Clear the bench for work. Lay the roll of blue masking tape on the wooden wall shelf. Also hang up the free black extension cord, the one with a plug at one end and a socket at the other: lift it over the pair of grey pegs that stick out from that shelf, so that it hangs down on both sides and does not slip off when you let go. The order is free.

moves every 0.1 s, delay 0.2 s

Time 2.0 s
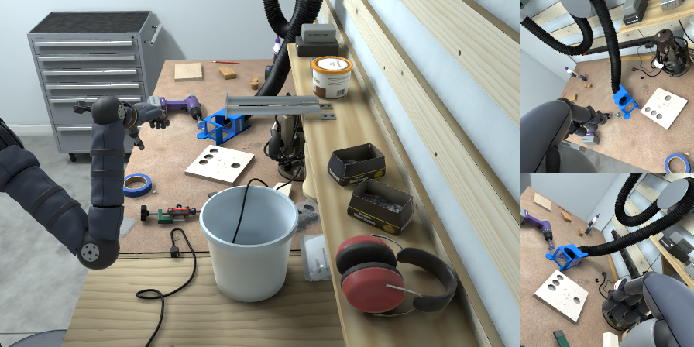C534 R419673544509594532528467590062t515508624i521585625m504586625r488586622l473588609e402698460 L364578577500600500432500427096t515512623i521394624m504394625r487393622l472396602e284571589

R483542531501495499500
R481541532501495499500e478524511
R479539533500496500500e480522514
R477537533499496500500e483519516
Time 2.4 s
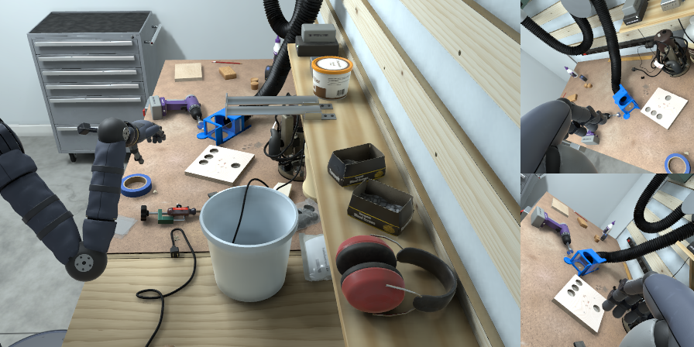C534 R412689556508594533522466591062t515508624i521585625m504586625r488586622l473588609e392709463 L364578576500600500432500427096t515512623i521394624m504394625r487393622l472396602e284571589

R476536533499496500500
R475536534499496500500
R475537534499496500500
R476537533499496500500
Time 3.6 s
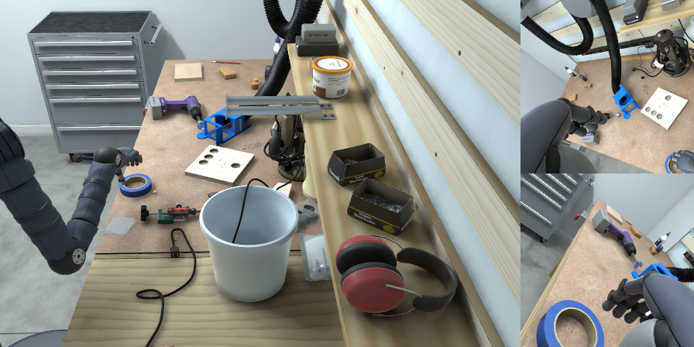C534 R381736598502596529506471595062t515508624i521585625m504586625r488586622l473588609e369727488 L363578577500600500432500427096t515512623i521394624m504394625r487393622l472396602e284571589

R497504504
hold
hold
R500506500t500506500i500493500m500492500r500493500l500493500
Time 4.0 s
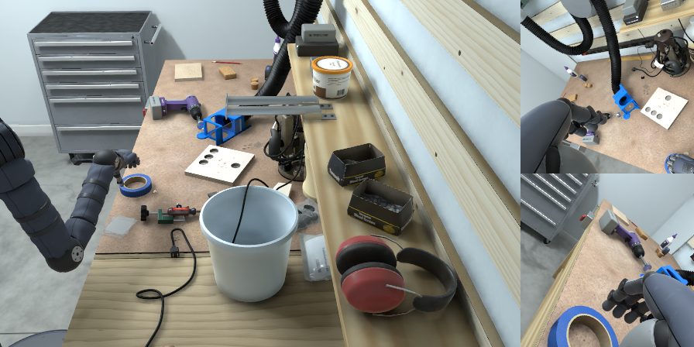C534 R379739600502596529505471595062t515508624i521585625m504586625r488586622l473588609e368727490 L363578577500600500432500427096t515512623i521394624m504394625r487393622l472396602e284571589

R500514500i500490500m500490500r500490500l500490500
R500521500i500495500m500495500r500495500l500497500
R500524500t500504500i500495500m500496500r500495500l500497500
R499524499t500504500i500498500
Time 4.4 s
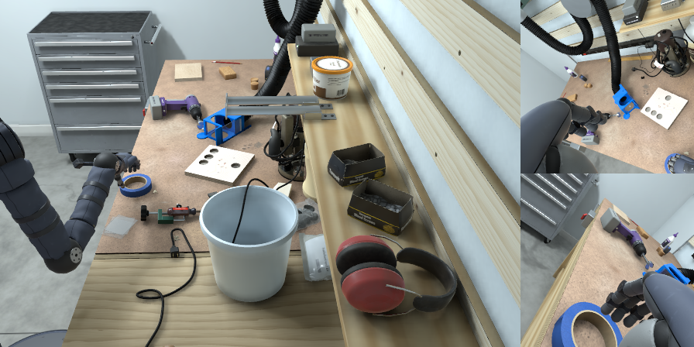C534 R379745601501596529505471595049t515513624i521577626m504577625r488578622l473579610e367728488 L363578577500600500432500427096t515512623i521394624m504394625r487393622l472396602e284571589

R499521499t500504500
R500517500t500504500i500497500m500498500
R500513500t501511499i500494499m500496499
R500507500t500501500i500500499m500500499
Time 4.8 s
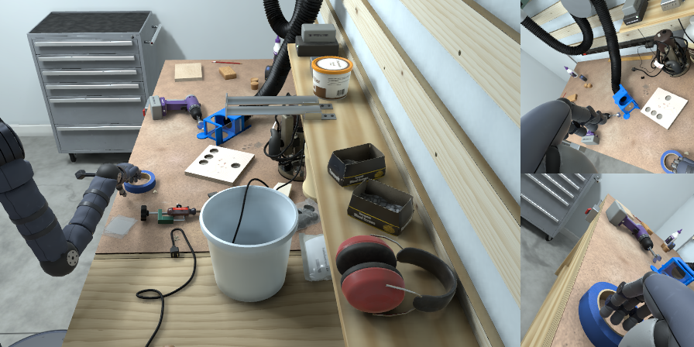C534 R379754600501596529505471595043t515518624i521575626m504575625r488576622l473578610e365728486 L363578577500600500432500427096t515512623i521394624m504394625r487393622l472396602e284571589

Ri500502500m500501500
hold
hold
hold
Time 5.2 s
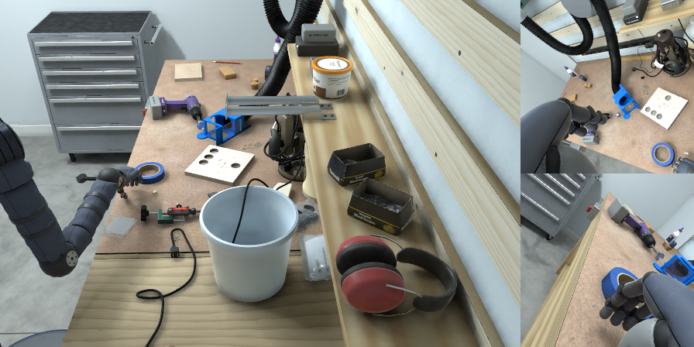C534 R379756600501596529505471595041t515519624i521575625m504575625r488576622l473578610e365728486 L363578577500600500432500427096t515512623i521394624m504394625r487393622l472396602e284571589

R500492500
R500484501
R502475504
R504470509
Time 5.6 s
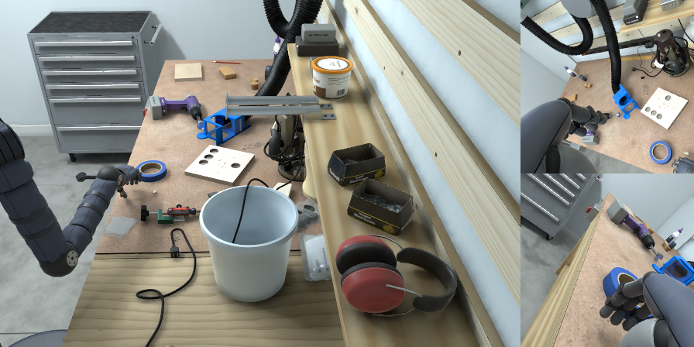C534 R379751601501596529505471595041t515519624i521575625m504575625r488576622l473578610e365728486 L363578577500600500432500427096t515512623i521394624m504394625r487393622l472396602e284571589

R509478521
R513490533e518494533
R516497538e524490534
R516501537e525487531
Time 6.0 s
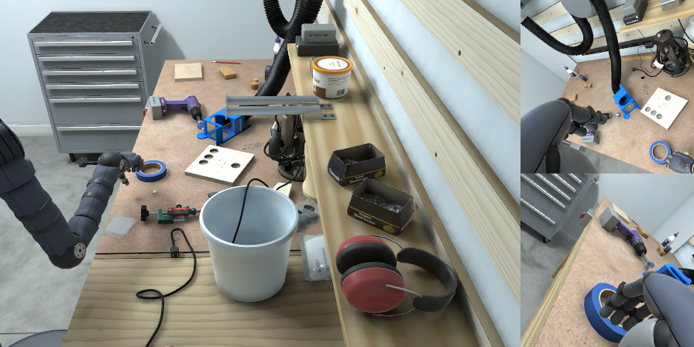C534 R382743609501596529505471595041t515519624i521575625m504575625r488576622l473578610e371726497 L363578576500600500432500427096t515512623i521394624m504394625r487393622l472396602e284571589

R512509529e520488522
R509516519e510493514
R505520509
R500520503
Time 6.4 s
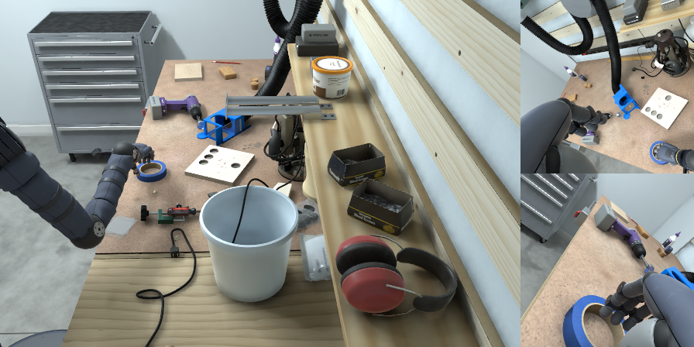C534 R388747622501596529505471596041t515519624i521575625m504575625r488576622l473578610e379722507 L364578577500600500432500427096t515512623i521394624m504394625r487393622l472396602e284571589

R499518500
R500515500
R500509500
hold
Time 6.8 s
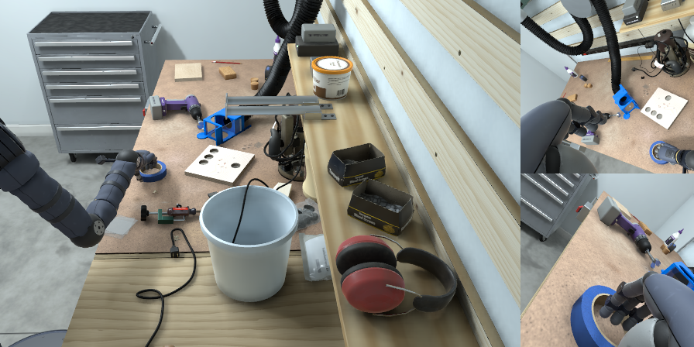C534 R388755623501596529505471595041t515519624i521575625m504575625r488576622l473578610e378722508 L363578577500600500432500427096t515512623i521394624m504394625r487393622l472396602e284571589

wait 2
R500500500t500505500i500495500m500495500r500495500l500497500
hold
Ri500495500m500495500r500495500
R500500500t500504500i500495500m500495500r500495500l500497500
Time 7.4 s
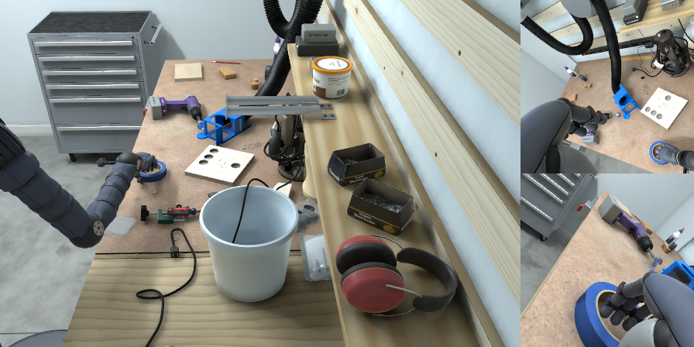C534 R388756623501596529505471595035t515522624i521572625m504572625r488572622l473576610e377722507 L363578577500600500432500427096t515512623i521394624m504394625r487393622l472396602e284571589

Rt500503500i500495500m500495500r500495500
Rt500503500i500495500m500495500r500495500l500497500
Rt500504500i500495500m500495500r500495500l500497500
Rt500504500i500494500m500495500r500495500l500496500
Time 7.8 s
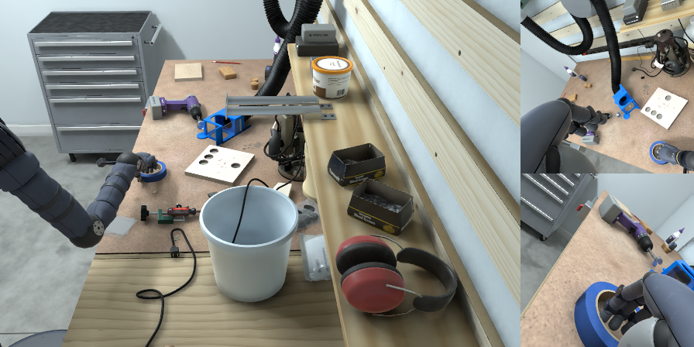C534 R388756623501596529505471595026t515526624i521567626m504567625r488567622l472573610e377722508 L363578577500600500432500427096t515512623i521394624m504394625r487393622l472396602e284571589

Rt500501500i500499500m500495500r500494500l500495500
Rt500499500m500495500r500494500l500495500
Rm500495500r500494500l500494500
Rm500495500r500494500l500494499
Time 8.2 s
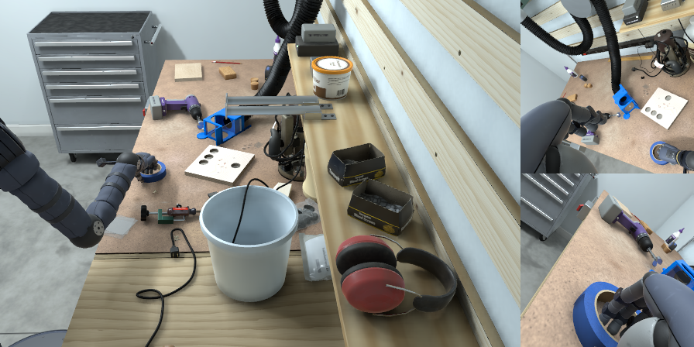C534 R388756623501596529505471595021t515527625i521565626m504560625r488560622l472568610e377722507 L363578577500600500432500427096t515512623i521394624m504394625r487393622l472396602e284571589

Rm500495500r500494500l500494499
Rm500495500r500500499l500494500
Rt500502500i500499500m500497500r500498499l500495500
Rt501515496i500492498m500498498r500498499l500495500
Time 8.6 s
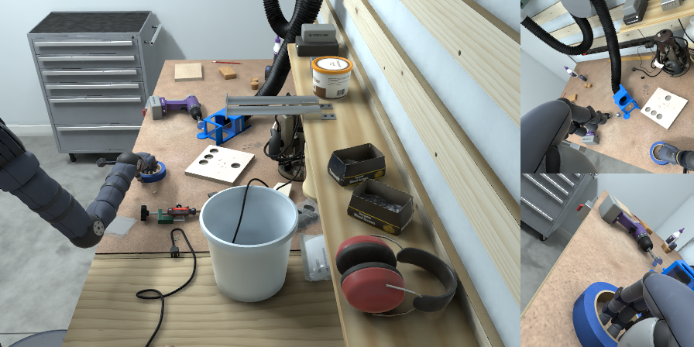C534 R388756623501596529505471595019t515525625i521565626m504555626r487555623l472561609e377722508 L363578577500600500432500427096t515512623i521394624m504394625r487393622l472396602e284571589

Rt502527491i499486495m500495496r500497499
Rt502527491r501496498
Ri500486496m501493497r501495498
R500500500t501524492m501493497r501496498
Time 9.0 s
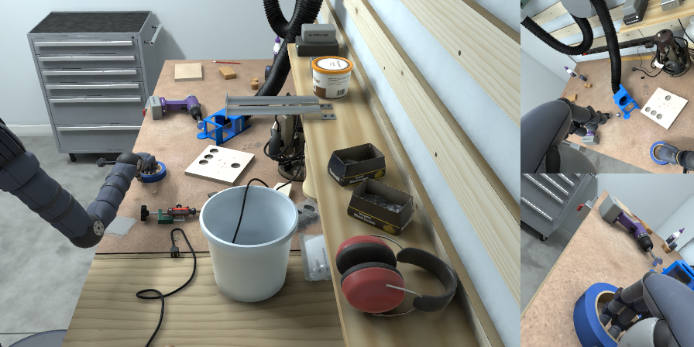C534 R388756623501596529505471596015t516529624i520563625m504554625r487555622l472556609e377722507 L363578577500600500432500427096t515512623i521394624m504394625r487393622l472396602e284571589

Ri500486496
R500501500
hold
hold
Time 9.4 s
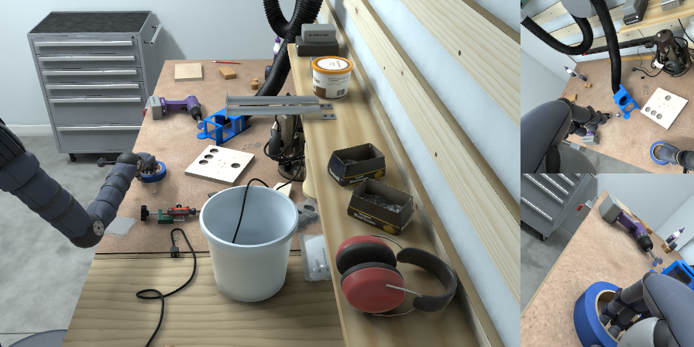C534 R388756623501596529505471595014t516529624i521562626m504554625r488555621l472556609e377722508 L363578577500600500432500427096t515512623i521394624m504394625r487393622l472396602e284571589

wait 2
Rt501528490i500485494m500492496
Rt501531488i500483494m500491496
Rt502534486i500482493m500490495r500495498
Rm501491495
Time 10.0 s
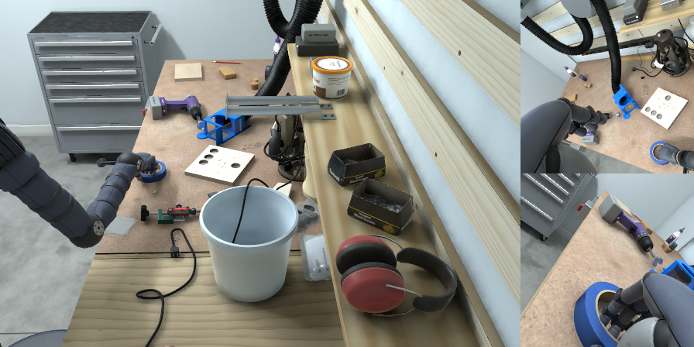C534 R388756623501596529505471596014t516529624i521562625m504554625r488555621l472556609e377722508 L363578577500600500432500427096t515512623i521394624m504394625r487393622l472396602e284571589

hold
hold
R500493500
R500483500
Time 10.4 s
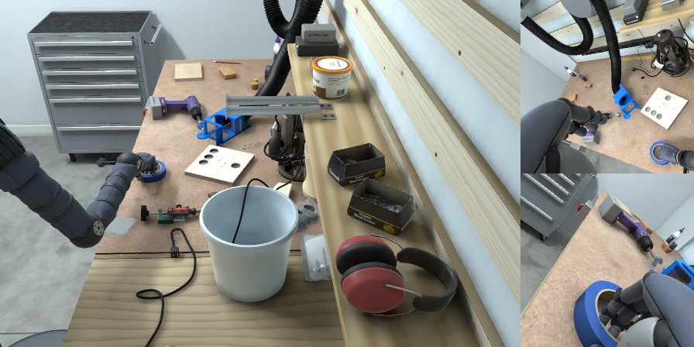C534 R388756623502596529505471596013t517529624i522562625m505554625r487555621l472556609e377722508 L363578577500600500432500427096t515512623i521394624m504394625r487393622l472396602e284571589

R501468500t500527490i499486495m500493497
R503458498500501500500t499524491i499488495m500494497r501496498
R507451495500502500500t500528490i499486495m500493497r501495498
R512449491500504500500t500531488i499484494m500492496
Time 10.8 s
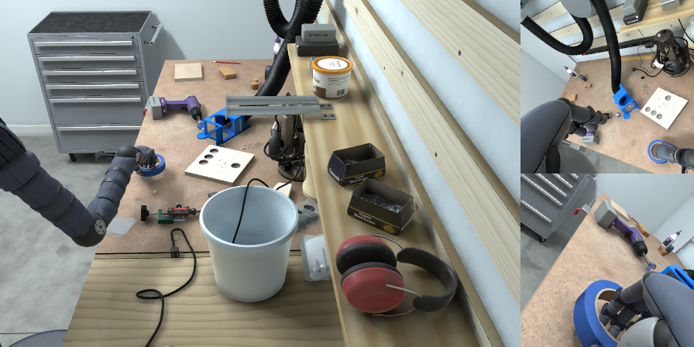C534 R389741622502596529506471595014t516529624i521562625m505554625r488555621l472556609e380721508 L363578577500600500432500427096t515512623i521394624m504394625r487393622l472396602e284571589

R516450488500506500500t501534485i499482493m500491495
R519451486500506500500
R520452486500506500500
R521452486500507500500r501494497
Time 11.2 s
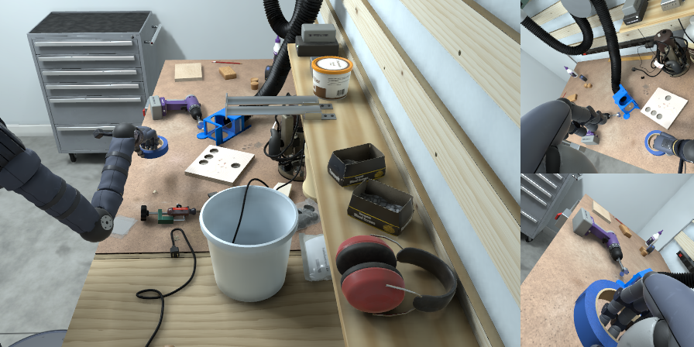C534 R396722618504596529513471595013t516530624i521562625m504554625r488555622l472556609e386717510 L363578577500600500432500427096t515512623i521394624m504394625r487393622l472396602e284571589

R521452484500508500500
R520453483500508500500
R520454481500508500500
R520455478500508500500
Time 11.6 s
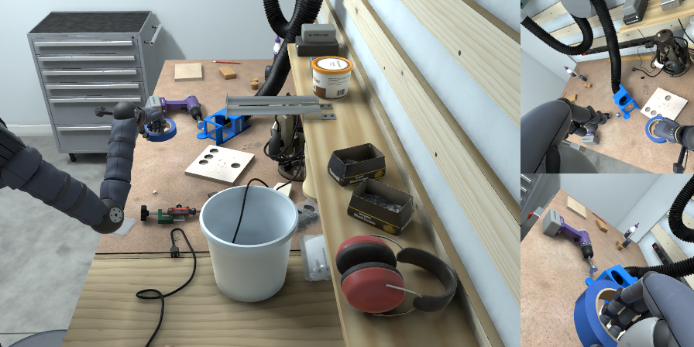C534 R405701611507596529524471592013t516530624i521562625m504554625r488555621l472556609e394711512 L364578577500600500432500427096t515512623i521394624m504394625r487393622l472396602e284571589

R519456476500509500500
R519457474500510500500
R519458471499510500500
R518460469499511500500r500495498
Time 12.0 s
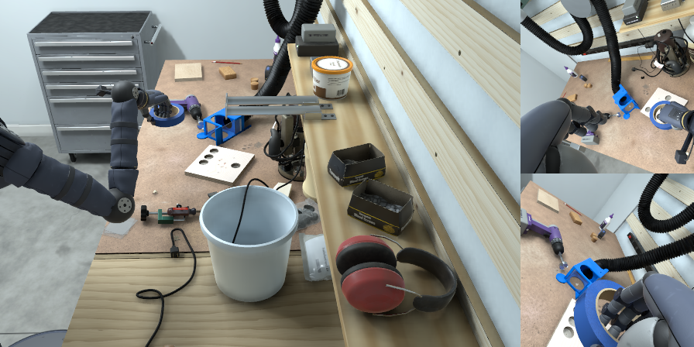C534 R414682601511595528537470588013t516530624i521562625m504554625r488555621l472556609e402703514 L364578577500600500432500427096t515512623i521394624m504394625r487393622l472396602e284571589

R517461467500512500500
R516463466500512500500e520475494
R516465464499512499500e527467480
R516465462499512499500e531459467
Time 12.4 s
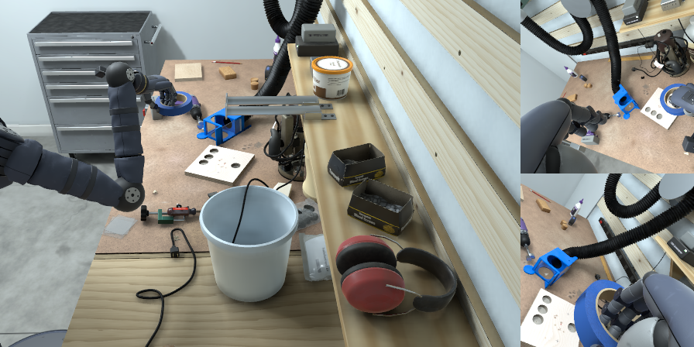C534 R422665586515596525552471580013t516530624i521562625m504554625r488555621l472556609e410693513 L364578577500600500432500427096t515512623i521394624m504394625r487393622l472396602e284571589

R516465461500512500500e528456462
R516466461500513500500e523455460
R516466461500513500500e517454460
R517466462500512500500e511455460
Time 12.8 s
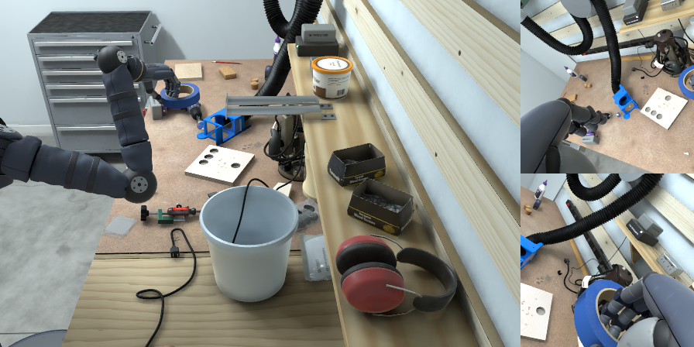C534 R430650569521596521566470569013t516530624i521562625m504554625r488555621l472556609e422675498 L364578577500600500432500427096t515512623i521394624m504394625r487393622l472396602e284571589

R519468463500513500500e506457458
R523471462500513500500e500459458
R528474463500513500500e496466459 Le500501499
R532478464500513500500e494471463
